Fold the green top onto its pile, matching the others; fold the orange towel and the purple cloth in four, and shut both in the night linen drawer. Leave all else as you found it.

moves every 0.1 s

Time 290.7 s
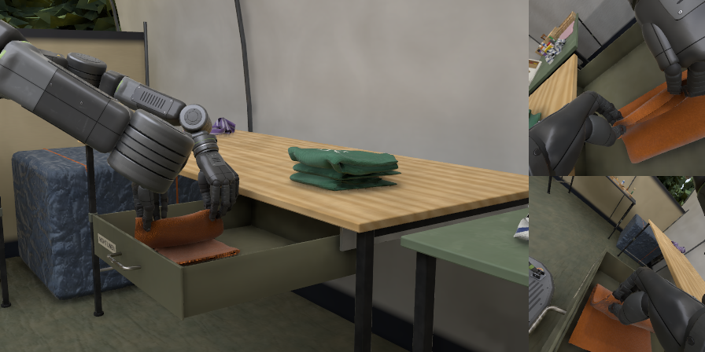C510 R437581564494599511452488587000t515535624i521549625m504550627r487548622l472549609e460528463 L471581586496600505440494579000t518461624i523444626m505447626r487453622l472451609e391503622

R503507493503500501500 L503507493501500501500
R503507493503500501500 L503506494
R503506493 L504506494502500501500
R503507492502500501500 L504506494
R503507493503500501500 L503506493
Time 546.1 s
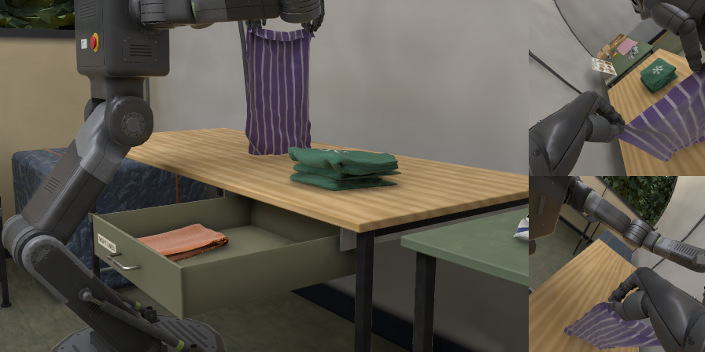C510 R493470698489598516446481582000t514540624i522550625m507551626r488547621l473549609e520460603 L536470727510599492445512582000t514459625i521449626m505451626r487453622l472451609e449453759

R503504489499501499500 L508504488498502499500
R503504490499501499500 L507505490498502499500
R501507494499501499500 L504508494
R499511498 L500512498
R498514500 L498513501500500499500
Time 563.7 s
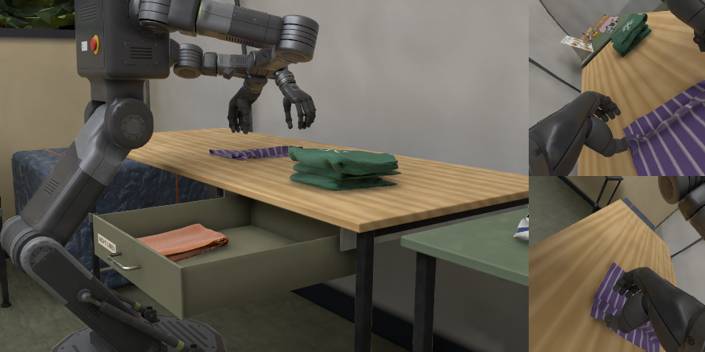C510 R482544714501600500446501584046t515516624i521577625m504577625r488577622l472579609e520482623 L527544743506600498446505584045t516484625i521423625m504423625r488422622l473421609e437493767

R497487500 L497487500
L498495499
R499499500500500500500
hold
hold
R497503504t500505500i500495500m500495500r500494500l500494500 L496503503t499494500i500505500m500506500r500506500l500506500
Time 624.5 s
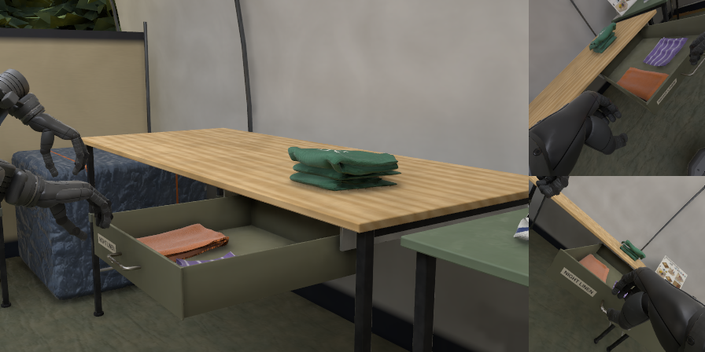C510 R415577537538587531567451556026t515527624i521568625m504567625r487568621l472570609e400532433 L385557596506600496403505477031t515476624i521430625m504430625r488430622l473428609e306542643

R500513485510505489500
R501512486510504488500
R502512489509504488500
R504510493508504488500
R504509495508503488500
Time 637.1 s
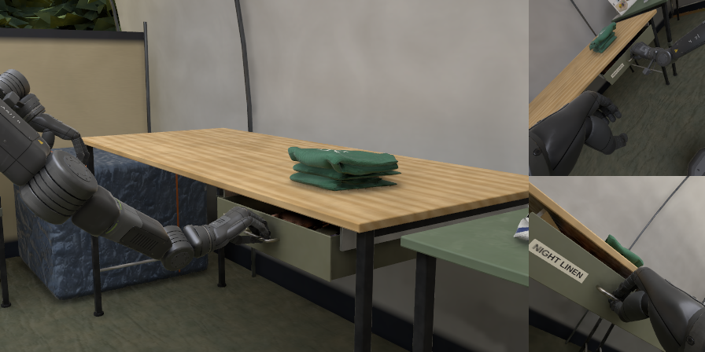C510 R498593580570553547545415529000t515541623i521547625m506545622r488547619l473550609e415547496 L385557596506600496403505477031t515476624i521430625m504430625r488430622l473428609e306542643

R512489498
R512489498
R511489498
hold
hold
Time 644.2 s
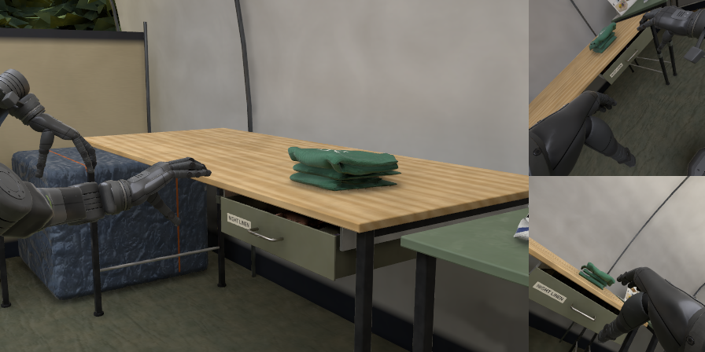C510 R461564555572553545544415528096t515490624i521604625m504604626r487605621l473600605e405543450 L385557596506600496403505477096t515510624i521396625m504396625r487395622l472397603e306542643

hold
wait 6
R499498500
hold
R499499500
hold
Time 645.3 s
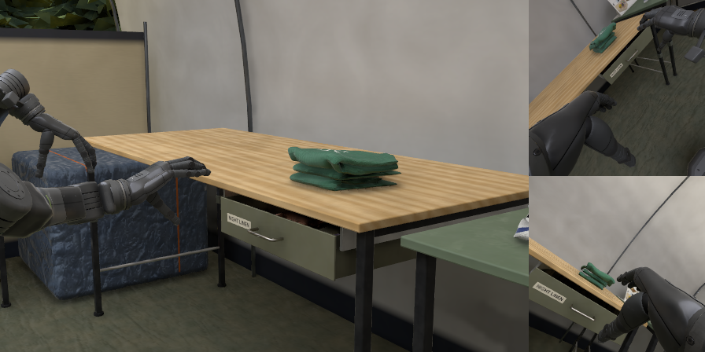C510 R461564555572553546544415528096t515490624i521604625m504604626r487605621l473600605e405543449 L385557596506600496403505477096t515510624i521396625m504396625r487395622l472397603e306542643

hold
hold
hold
hold
hold
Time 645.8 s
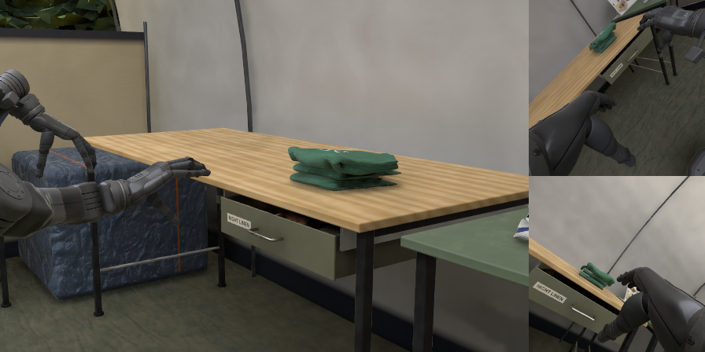C510 R461564555572553546544415528096t515490624i521604625m504604626r487605621l473600605e405543449 L385557596506600496403505477096t515510624i521396625m504396625r487395622l472397603e306542643

done
